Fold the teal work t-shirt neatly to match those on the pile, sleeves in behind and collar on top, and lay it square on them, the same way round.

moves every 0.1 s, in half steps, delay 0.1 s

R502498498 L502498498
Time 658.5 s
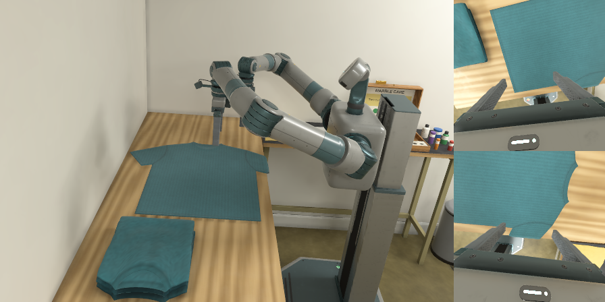C526 R532689727500600500507500600128e581635795 L503673637500600500507500600128e537619560

L499496486500500502500
L491494469501500504500
L484490448501500506500
L477488433502500508500
L472486420500500510500
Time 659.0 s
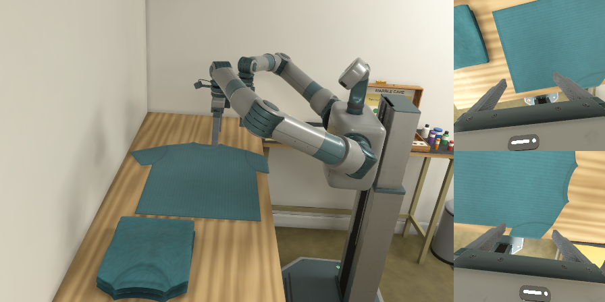C526 R532689727500600500507500600128e581635795 L502673634499600500507500600128e538619557

L470486410500500510500
L466484403501500512500e528504434
L462482396501500512500
L461480388501500514500
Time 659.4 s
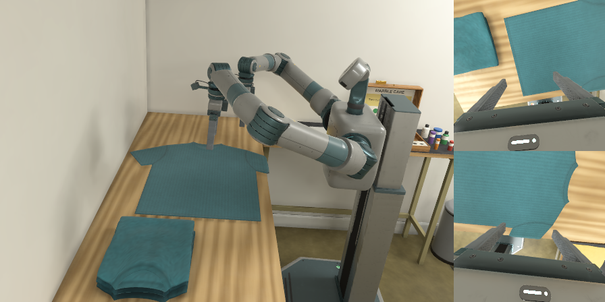C526 R532689727500600500507500600128e581635795 L497671621493600501507500600128e541621547

L457480383499500515500
L456480379499500515500
L454478377499500515500
L456478377502500516500
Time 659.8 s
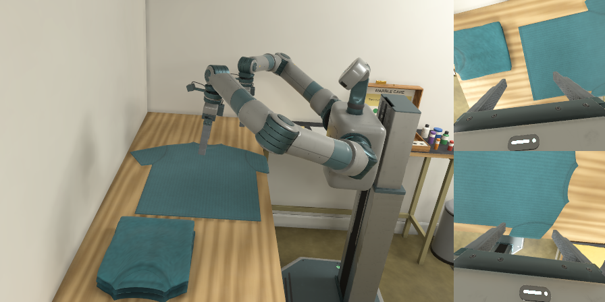C526 R532689726500600500507500600128e581635795 L490668604486599501507500600128e547622536

L456478379502498516500e539516438
L457480381502498516500e540514442
L457478383499498515500
L461480388499500515500
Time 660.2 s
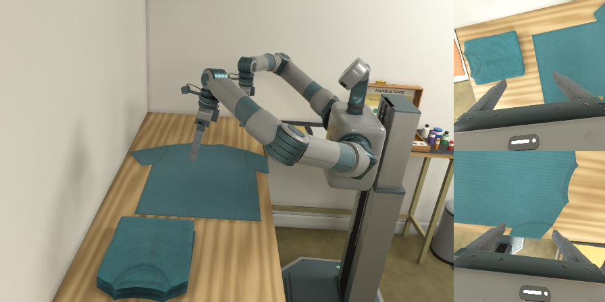C526 R532689726500600500507500600128e581635795 L483665585478598502507499600128e553625525

L462480394499500513500
L466482401499500513500
L467484409501500512500
L472484420500500510500
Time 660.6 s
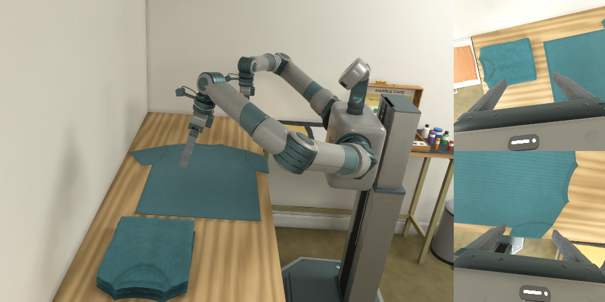C526 R532689726500600500507500600128e581635795 L476662568472596502507500600128e558628518

L476486428500500510500
L482488447
hold
hold
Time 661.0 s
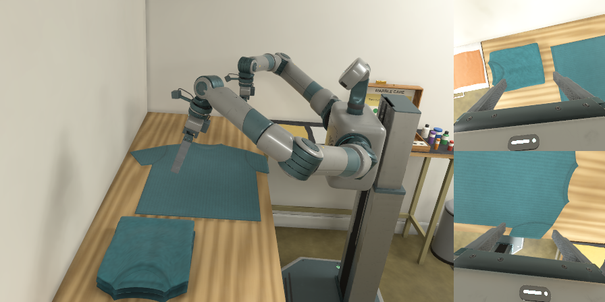C526 R532689726500600500507500600128e581635795 L472660556467594503507499600128e561630514

hold
hold
hold
hold
L504496501
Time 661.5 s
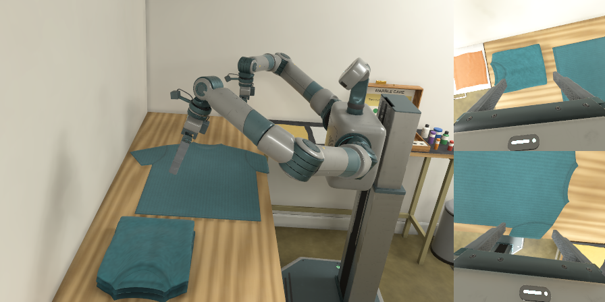C526 R532689726500600500507500600128e581635795 L471660555466594502507500600128e562630514

hold
hold
L504496501
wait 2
R504500501500500500460 L507500503500500500460
R511506502500500500460 L524510515500500500460
R517512504500500500460 L544524531500498498460
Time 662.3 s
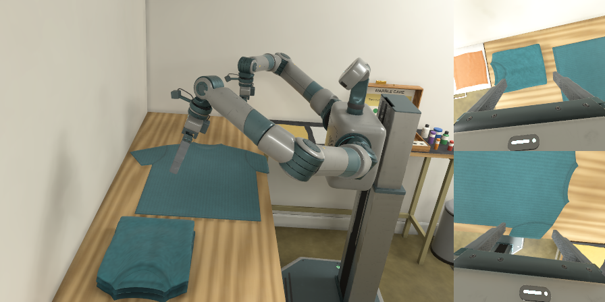C526 R532689726500600500507500600124e581635795 L471659555466594502507500600114e562630514

R526520506500500500460 L565536545499498496463e516508482
R530524508500498500466 L578546554501498494500
R535530509 L588552562500500492500
R537532508 L595560567500500492500
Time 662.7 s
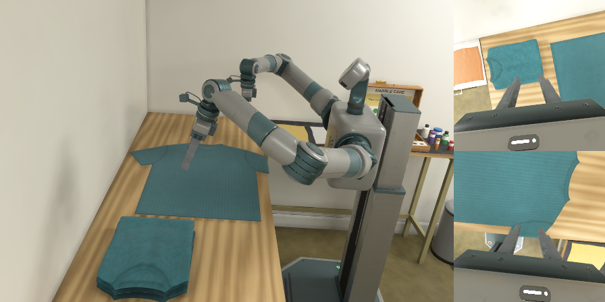C526 R535692727500600500507500600050e583636797 L479664560467594502506500600051e564631511

R537536510 L600566570500500490500
R539540510 L604570573500498490500
R540544512500498500500 L607576574501498487500e499512496
R541546511 L607580576501498487500e496510499
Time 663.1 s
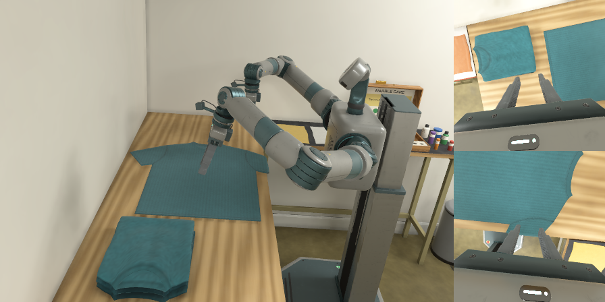C526 R541698728500600500506500600050e586640800 L494674571471596501506501600051e566634508

R539548510 L607586576501498487500
R539550510500498500500 L607588576501500487500
R539554510500498500500 L605592575501500487500
R537556510 L600592572501498485500
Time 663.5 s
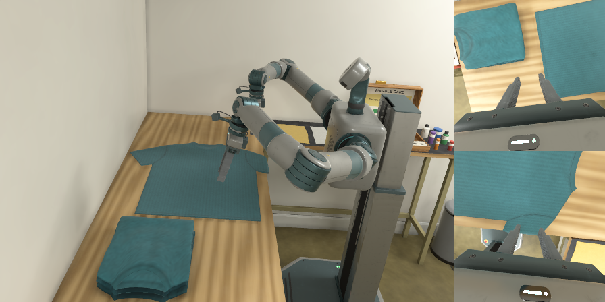C526 R547705730500600500505500600050e590644803 L510687583476597501504500600051e566636508

R535558509500498500500e522526516 L595594569501498485500e461514527
R533560509 L589594566501498485500e456514534
R531560509500498500500 L583594561501498487500
R528560508 L578594556501498487500
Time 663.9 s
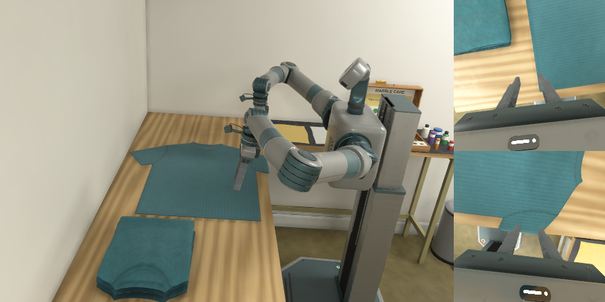C526 R552714732500600500504500600050e593649805 L525702594483599500503500600051e560638512

R526558506500498500500 L571592552501498487500
R522558505500498500500 L564590547501500487500
R520558506 L556586541499500488500
R518556506500498500500 L549582536500500490500e455538539
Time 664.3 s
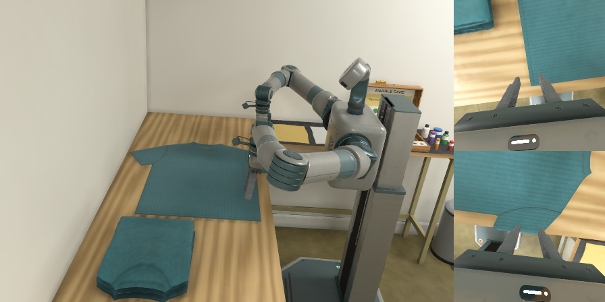C526 R556724733500600500503500600050e596653807 L536716602489599500502500600051e553642518

R515552505 L542578532500498492500e461536535
R513550505 L537574529500498492500
R513546503500498500500 L532568524502498491500
R511542502 L527564521500500492500
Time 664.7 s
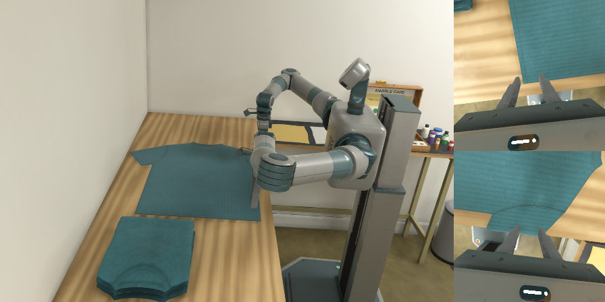C526 R558733734500600500502500600050e598658808 L542729608495600500501500600051e546648524

R508538500e498512500 L522556516501500494500
R506534501 L517550513501500494500
R504522501 L512534508
L507518505
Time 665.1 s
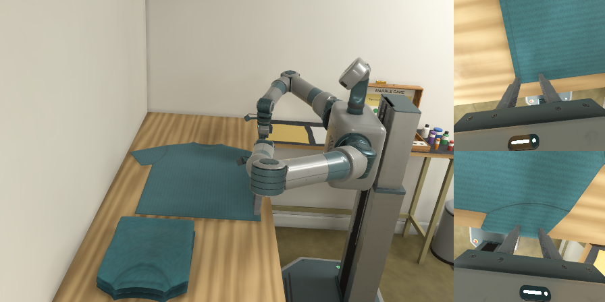C526 R559739734500600500501500600050e598660809 L546739611499600500501500600051e542654528

hold
R502500500
hold
hold
hold
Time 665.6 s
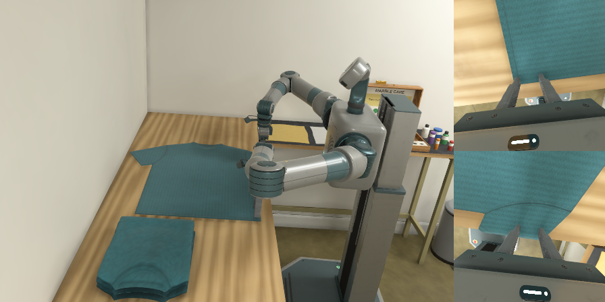C526 R559741735500600500501500600050e598661809 L547741611500600500501500600051e541656529

hold
L502500498
R503496497
hold
hold
L502498498
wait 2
R502500500 L502502498
R502506500 L502508500
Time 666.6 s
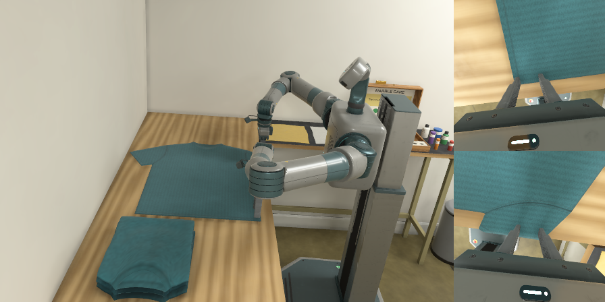C526 R560741734500600500501500600050e598661809 L547741611500600500501500600051e541656528

R502512500 L502512500
R502516500 L502512500
R502514500
R502512498 L502504498
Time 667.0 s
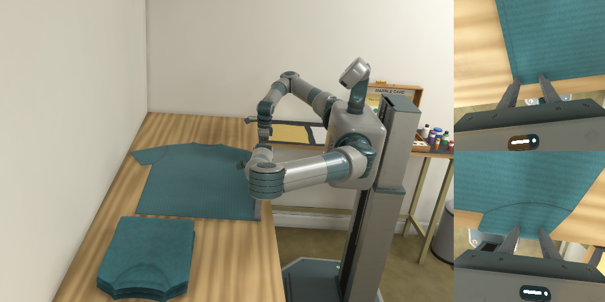C526 R560742734500600500502500600050e598662809 L547743611500600500501500600051e541657528

R502508498 L502504500
L502504500
L500506500
hold
